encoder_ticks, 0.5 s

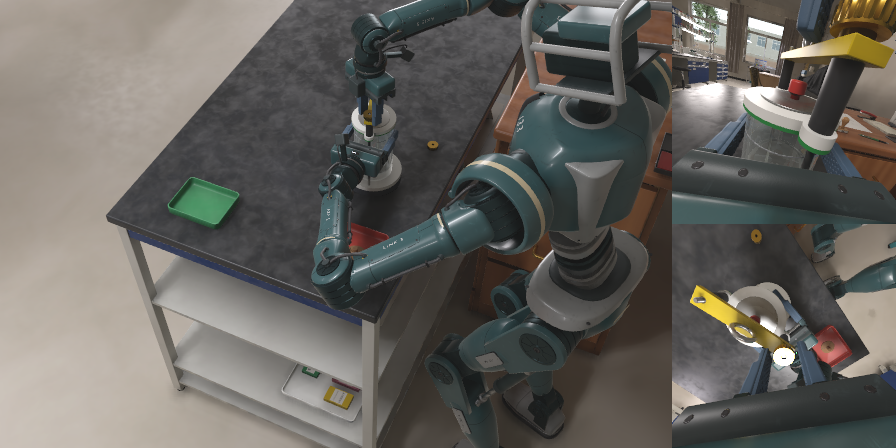R joints 117 -9 -109 64 -56 83 165, 458 104 251, 0 -1 -100, -99 16 0, 36. L joints 49 50 -74 99 0 26 -120, 490 52 149, 32 -95 2, -95 -32 0, 89. Torso joints 396. Base. Camera -423 1081 1415, 47 -46 -76, -72 -69 -3
3380,1946,811,2776,1414,2998,3928,36,2607,2617,1206,3173,2043,2348,688,89,396,0,0,2048

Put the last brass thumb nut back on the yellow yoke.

3412,1976,840,2777,1424,3045,3856,36,2610,2617,1203,3173,2042,2345,690,80,396,0,0,2048
